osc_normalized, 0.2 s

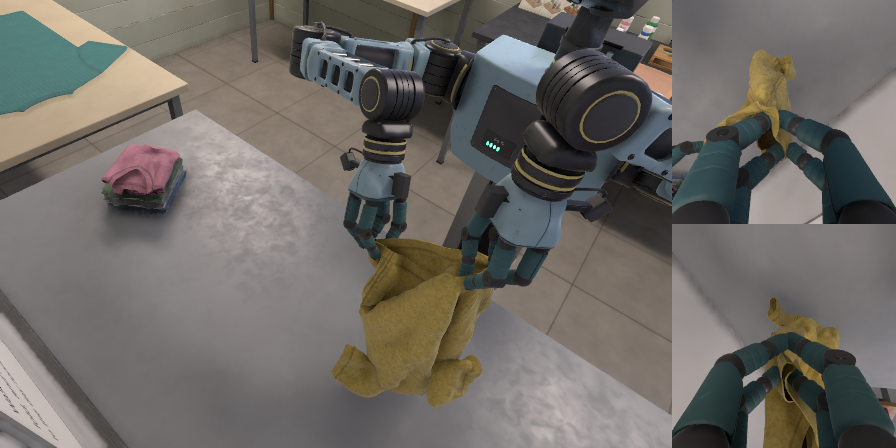R 511 -74 299, 35 28 -89, -91 33 -25, 0, tips 19 -1 129, 19 6 133, -19 5 133, -19 -8 131. L 532 89 398, 17 2 -99, 71 69 13, 0, tips 19 -2 128, 19 -10 133, -19 -4 131, -19 9 130. Base. Camera 883 108 787, -56 -38 -74, -64 77 9

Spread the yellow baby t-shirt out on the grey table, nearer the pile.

[0.016, -0.028, 0.092, -0.091, 0.053, 0.067, 1.00, 0.000, 0.000, 0.000, 0.000, 0.000, 0.000, 0.000, 0.000, 0.000, 0.000, 0.000, 0.000, -0.001, 0.008, -0.003, 0.025, 0.002, -0.192, 1.00, 0.000, 0.000, 0.000, 0.000, 0.000, 0.000, 0.000, 0.000, 0.000, 0.000, 0.000, 0.000, 0.000, 0.000, 0.000]
